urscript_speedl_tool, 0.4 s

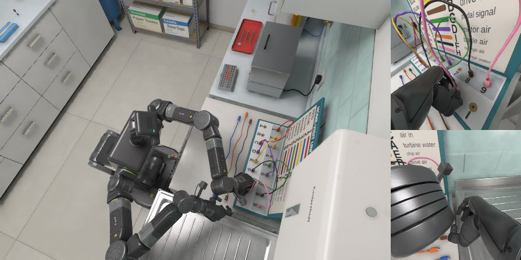R 55 1083 150, 44 80 40, 70 -3 -71, 15, tips 17 26 106, 18 68 107, 7 43 74, -10 40 66, -21 39 60. L 177 1149 218, 23 95 -22, -76 4 -64, 2, tips 20 -35 106, 19 -58 108, 6 -45 63, -10 -44 55, -22 -42 51. Base. Camera 1222, -6 90 43, 100 7 0

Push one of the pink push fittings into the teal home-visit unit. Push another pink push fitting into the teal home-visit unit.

speedl(in_tool([0.001, -0.002, -0.001, 0.00, 0.00, 0.00]), a=5) # right
rq_move(215) # right
set_thumb([0.000, 0.000, 0.000]) # right
set_index([0.000, 0.000, 0.000]) # right
set_middle([0.000, 0.000, 0.000]) # right
set_ring([0.000, 0.000, 0.000]) # right
set_little([0.000, 0.000, 0.000]) # right
speedl(in_tool([-0.011, 0.003, 0.020, 0.00, -0.10, 0.00]), a=5) # left
rq_move(255) # left
set_thumb([0.000, 0.000, 0.000]) # left
set_index([0.000, 0.000, 0.000]) # left
set_middle([0.000, 0.000, 0.000]) # left
set_ring([0.000, 0.000, 0.000]) # left
set_little([0.000, 0.000, 0.000]) # left
set_base([0.000, 0.000, 0.000])
